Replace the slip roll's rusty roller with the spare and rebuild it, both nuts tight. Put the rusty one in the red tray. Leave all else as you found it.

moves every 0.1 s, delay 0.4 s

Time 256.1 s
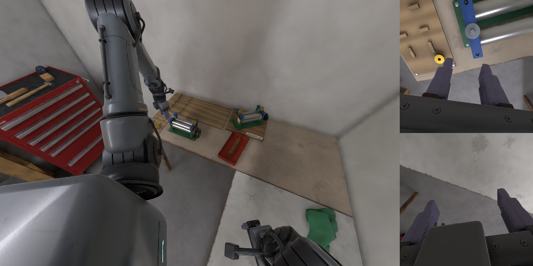C552 R541630241500600499514499401094e542513181 L445653402501600500567499426042e450521354 E582552

L488531502500481501500
L494536501500481501500
L497537501501482500500
L499531500501486500500
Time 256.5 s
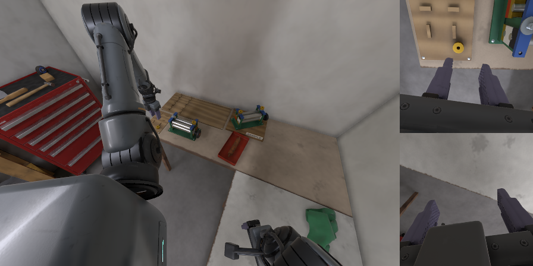C552 R541630241500600499514499401094e542513181 L430658405501600500585499447042e443528357 E582552

L499522500500490501500
L500511500500495501500
L500504500
hold
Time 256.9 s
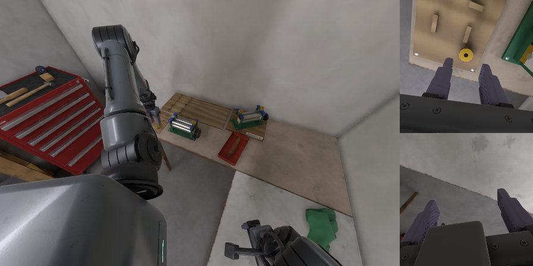C552 R541630241500600499514499401094e542513181 L426674405500600500597499474042e439540362 E582552

hold
L500507500500500500497
L500514501
L501516500
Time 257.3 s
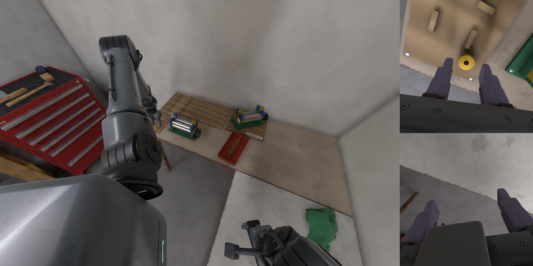C552 R541630241500600499514499401094e542513181 L426680405500600500599500483042e439545364 E582552

L501513500
L500508500
hold
hold
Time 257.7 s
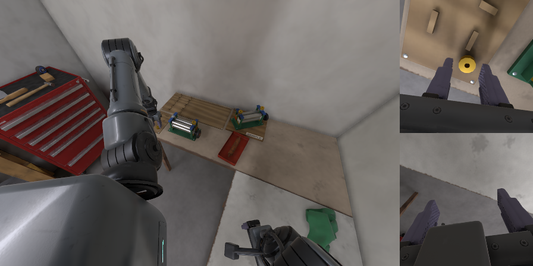C552 R541630241500600499514499401094e542513181 L426683406500600500599500483041e440548365 E582552

L500500500500500499461
hold
L500500500500500500500
hold
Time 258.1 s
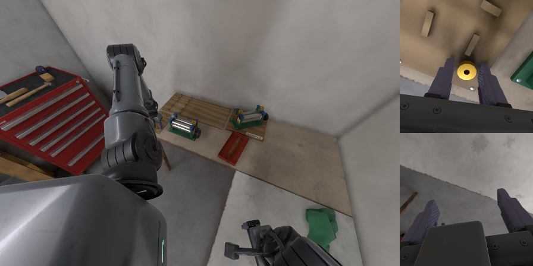C552 R541630241500600499514499401094e542513181 L426686406500600500599500483039e440551366 E582552

hold
hold
hold
hold
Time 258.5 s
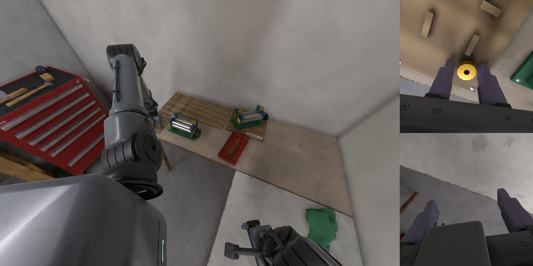C552 R541630241500600499514499401094e542513181 L426687406500600500599500483031e440551366 E582552

L500491500
L500481500500499500500
L500472501500493500500
L500467500500486500500
L500465500500483500500
L500466500500482500500
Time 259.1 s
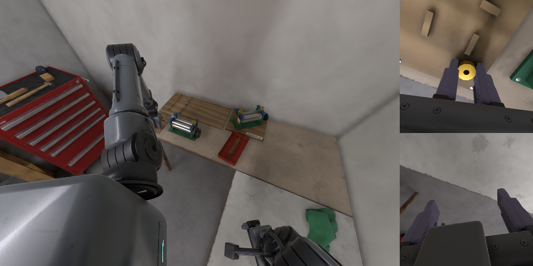C552 R541630241500600499514499401094e542513181 L426685405500600500599500483026e440550365 E582552

L502469500500482500500
L505472501499482500500
L509476501499482500500
L512480502500481500500
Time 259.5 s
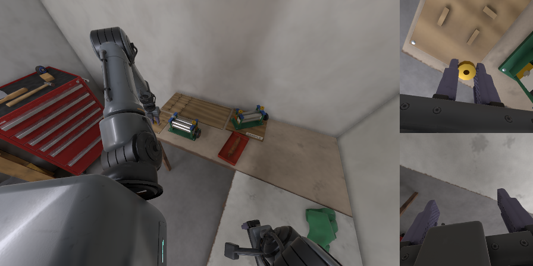C552 R541630241500600499514499401094e542513181 L426671406500600500600500500026e437538361 E582552

L515484502500481500500
L518488502500482500500
L520491503500482500500
L522494503500482500500
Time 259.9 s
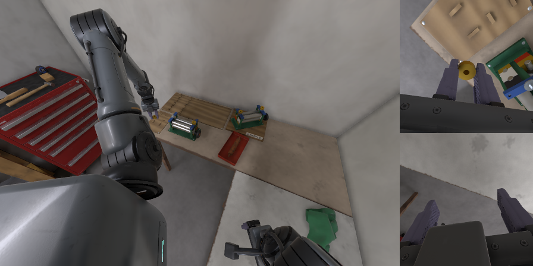C552 R541630241500600499514499401094e542513181 L428659406500600500596500528026e435529355 E582552

L525497503500482500500
L526499503500482500500
L526499503500482500500
L525500503500482500500
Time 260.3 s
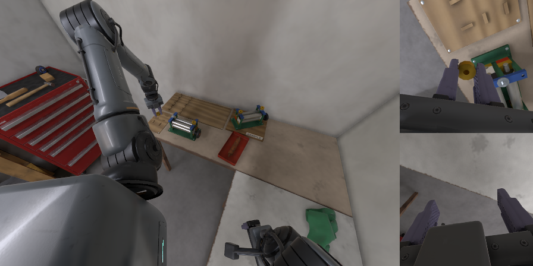C552 R541630241500600499514499401094e542513181 L436653407500600500584500554026e434526353 E582552

L522501503500482500500
L520503503500482500500
L515506502500482500500
L510508501500482500500
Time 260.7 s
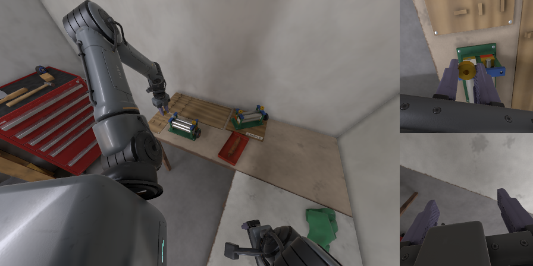C552 R541630241500600499514499401094e542513181 L447652408500600500566500575026e435527354 E582552

L505509501500485500500
L502508501500488500500
L500505500
L500501500500498500500
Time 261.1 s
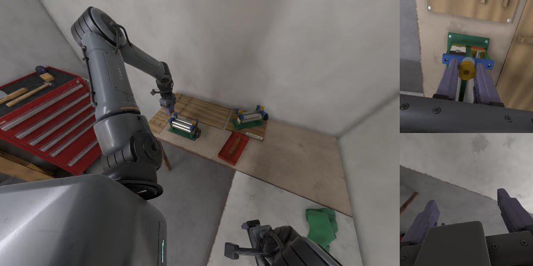C552 R541630241500600499514499401094e542513181 L456654409500600500543500591026e435531356 E582552

hold
hold
L499500500
L499502500
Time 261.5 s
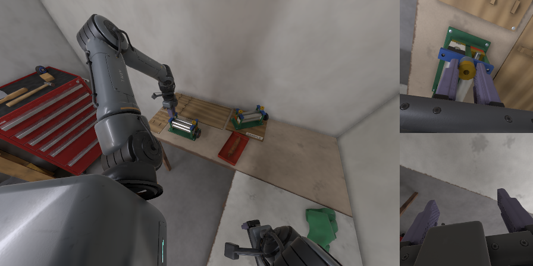C552 R541630241500600499514499401094e542513181 L457657409500600500526500597026e435534358 E582552

L500504500
L500505500
L500504500
hold
L500501500
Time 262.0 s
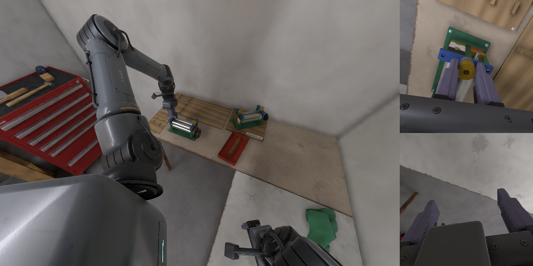C552 R541630241500600499514499401094e542513181 L457657410500600500525500597026e434535358 E582552

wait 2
L500501500500522500500
L500501500500544500500
L500501500500551500500
L500501500500552500500
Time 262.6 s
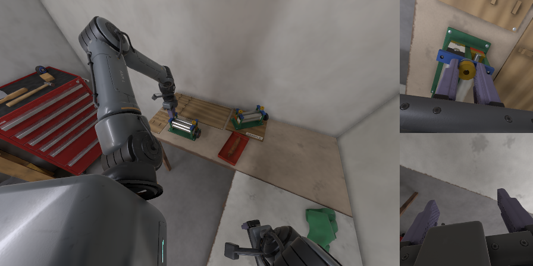C552 R541630241500600499514499401094e542513181 L457659410500600500525500597026e435536358 E582552

L500501500500553500500
L500501500500553500500
L500501500500552500500
L500501500500552500500
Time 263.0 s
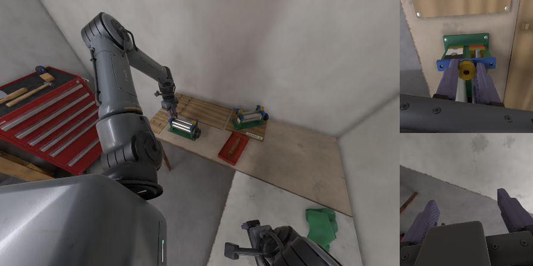C552 R541630241500600499514499401094e542513181 L457659410500600500570500572026e439533359 E582552

L500501500500552500500
L500501500500553500500
L500501500500552500500
L500501500500552500500
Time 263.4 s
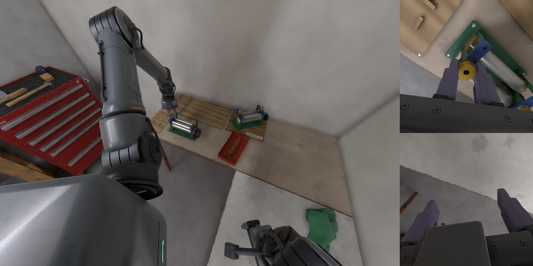C552 R541630241500600499514499401094e542513181 L457659410500600500600500501026e446530359 E582552

L500501500500552500500
L500501500500552500500
L500501500500552500500e515501502
L500502500500552500500
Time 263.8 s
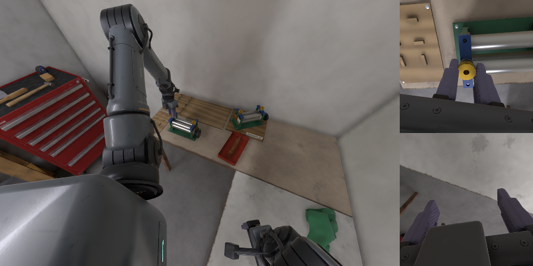C552 R541630241500600499514499401094e542513181 L457659410500600500571500430026e454528360 E582552

L500502500500552500500
L500502499500552500500
L500502499500551500500
L500502499500548500510
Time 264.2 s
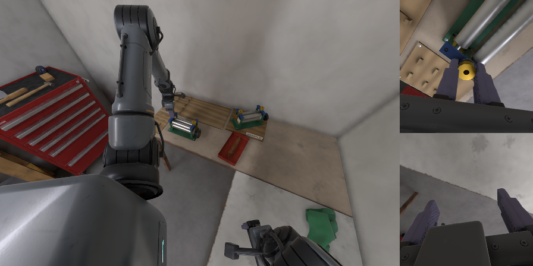C552 R541630241500600499514499401094e542513181 L457659410500600500500500400026e461528360 E582552

L500502499500530500509
hold
L500502499500502500500
hold
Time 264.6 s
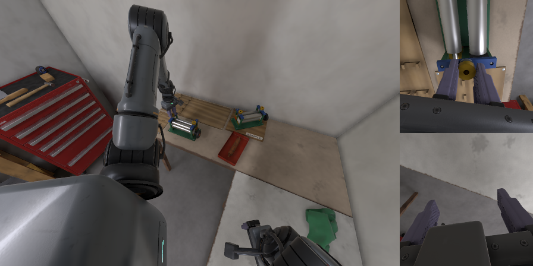C552 R541630241500600499514499401094e542513181 L457659410500600500429501430026e469529361 E582552

hold
hold
hold
L500499500500477500500
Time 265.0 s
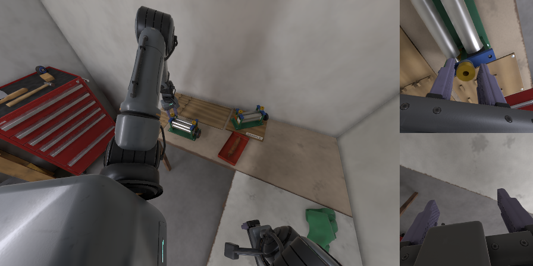C552 R541630241500600499514499401094e542513181 L457660409500600500413500451036e472530361 E582552

L500499500500455500500
L500500500500447500500
L500501500500447500500
L500500500500447500500
L500500500500448500500
